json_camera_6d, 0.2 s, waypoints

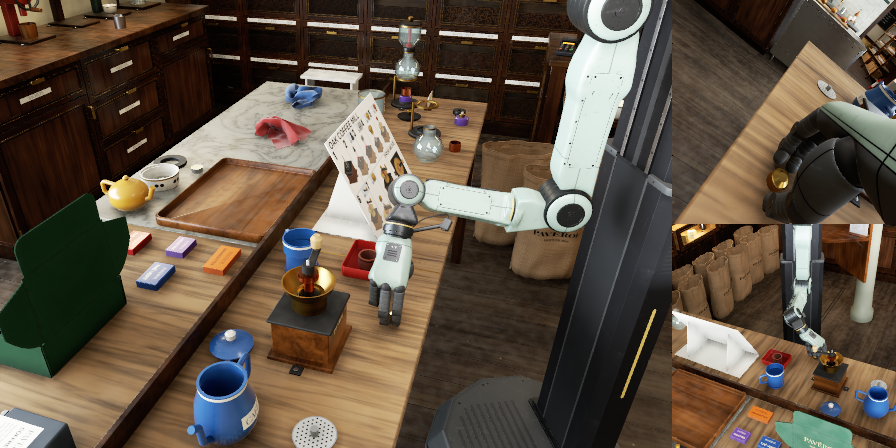R 128 190 1229, -1 85 52, -33 49 -81, 37, tips 20 28 149, 31 84 150, 8 84 150, -13 48 79. Base. Camera 817, 0 -86 -52
{"arm": {"position": [0.128, 0.190, 1.229], "rotation": [0.946, 0.174, -0.275, -0.325, 0.490, -0.809], "gripper": 0.037, "thumb": [0.020, 0.028, 0.149], "index": [0.031, 0.084, 0.150], "middle": [0.008, 0.084, 0.150], "ring": [-0.013, 0.048, 0.079]}, "base": [0.000, 0.000, 0.000]}

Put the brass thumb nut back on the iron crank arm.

{"arm": {"position": [0.128, 0.192, 1.230], "rotation": [0.945, 0.175, -0.274, -0.326, 0.489, -0.810], "gripper": 0.035, "thumb": [0.019, 0.031, 0.149], "index": [0.031, 0.082, 0.150], "middle": [0.008, 0.082, 0.150], "ring": [-0.013, 0.049, 0.079]}, "base": [0.000, 0.000, 0.000]}
